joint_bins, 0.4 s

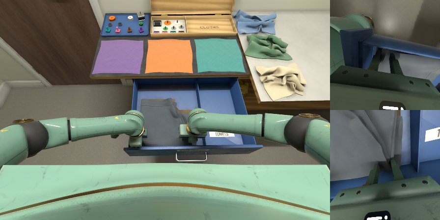R joints 43 25 -95 82 63 -68 -91, 325 -110 712, 1 7 -100, 1 -100 -6, 33. L joints 40 24 -91 83 62 -78 3, 317 123 710, 0 4 -100, 100 -1 0, 26. Torso joints 423. Base. Head 0 63. Camera 103 0 1440, 46 0 -89, 0 -100 0

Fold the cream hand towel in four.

138 140 130 160 138 105 146 77 136 139 131 160 141 102 146 61 128 128 128 128 128 128
